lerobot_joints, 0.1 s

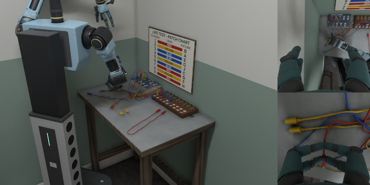R joints 19 9 -34 83 21 -95 139, 443 -100 30, -3 4 -100, -29 -96 -3, 0, tips 19 -5 111, 19 7 111, -19 10 109, -19 -9 109. L joints 155 -7 -126 80 -32 71 -63, 446 -61 500, 29 2 -96, -52 -84 -17, 112, tips 19 66 131, 19 -66 131, -19 -66 131, -19 66 131. Torso joints 794. Base. Camera -1132 -926 853, 84 34 -43, 37 -93 -2
{"right_j1.pos": 19.4, "right_j2.pos": 9.1, "right_j3.pos": -34.0, "right_j4.pos": 83.3, "right_j5.pos": 20.9, "right_j6.pos": -94.6, "right_j7.pos": 139.1, "right_grip.pos": 0, "right_thumb_x.pos": 18.6, "right_thumb_y.pos": -4.9, "right_thumb_z.pos": 110.8, "right_index_x.pos": 18.6, "right_index_y.pos": 6.9, "right_index_z.pos": 111.0, "right_middle_x.pos": -18.6, "right_middle_y.pos": 9.6, "right_middle_z.pos": 108.9, "right_ring_x.pos": -18.6, "right_ring_y.pos": -9.4, "right_ring_z.pos": 108.9, "left_j1.pos": 154.9, "left_j2.pos": -6.6, "left_j3.pos": -126.2, "left_j4.pos": 80.2, "left_j5.pos": -31.7, "left_j6.pos": 71.4, "left_j7.pos": -63.5, "left_grip.pos": 100, "left_thumb_x.pos": 18.6, "left_thumb_y.pos": 66.1, "left_thumb_z.pos": 131.1, "left_index_x.pos": 18.6, "left_index_y.pos": -66.1, "left_index_z.pos": 131.0, "left_middle_x.pos": -18.6, "left_middle_y.pos": -66.1, "left_middle_z.pos": 131.0, "left_ring_x.pos": -18.6, "left_ring_y.pos": 66.1, "left_ring_z.pos": 131.0, "t1.pos": 794.3, "forward.pos": 0.0, "left.pos": 0.0, "turn_left.pos": 0.0}

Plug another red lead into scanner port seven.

{"right_j1.pos": 13.0, "right_j2.pos": 14.5, "right_j3.pos": -27.4, "right_j4.pos": 95.2, "right_j5.pos": 29.3, "right_j6.pos": -87.7, "right_j7.pos": 131.0, "right_grip.pos": 0, "right_thumb_x.pos": 18.6, "right_thumb_y.pos": 4.6, "right_thumb_z.pos": 103.3, "right_index_x.pos": 18.6, "right_index_y.pos": -7.6, "right_index_z.pos": 98.5, "right_middle_x.pos": -18.6, "right_middle_y.pos": -0.9, "right_middle_z.pos": 100.9, "right_ring_x.pos": -18.6, "right_ring_y.pos": 1.1, "right_ring_z.pos": 100.9, "left_j1.pos": 154.9, "left_j2.pos": -6.6, "left_j3.pos": -126.1, "left_j4.pos": 80.3, "left_j5.pos": -31.7, "left_j6.pos": 71.4, "left_j7.pos": -63.4, "left_grip.pos": 100, "left_thumb_x.pos": 18.5, "left_thumb_y.pos": 66.1, "left_thumb_z.pos": 131.0, "left_index_x.pos": 18.6, "left_index_y.pos": -66.1, "left_index_z.pos": 131.0, "left_middle_x.pos": -18.6, "left_middle_y.pos": -66.1, "left_middle_z.pos": 131.0, "left_ring_x.pos": -18.6, "left_ring_y.pos": 66.1, "left_ring_z.pos": 131.0, "t1.pos": 794.3, "forward.pos": 0.0, "left.pos": 0.0, "turn_left.pos": 0.0}
